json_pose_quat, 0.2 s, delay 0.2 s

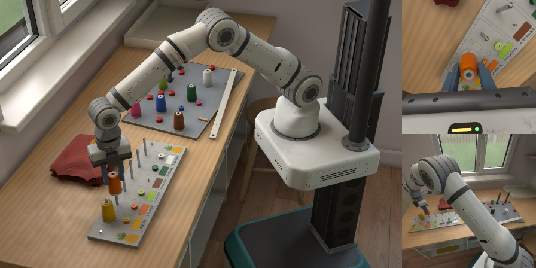R 690 112 119, 0 0 -100, -100 -6 0, 33. Base. Camera 820 1350 1176, -24 -76 -60, -95 32 -2
{"arm": {"position": [0.690, 0.112, 0.119], "rotation": [0.000, 0.728, -0.686, 0.003], "gripper": 0.033}, "base": [0.000, 0.000, 0.000]}

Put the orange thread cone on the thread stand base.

{"arm": {"position": [0.690, 0.112, 0.070], "gripper": 0.027}}
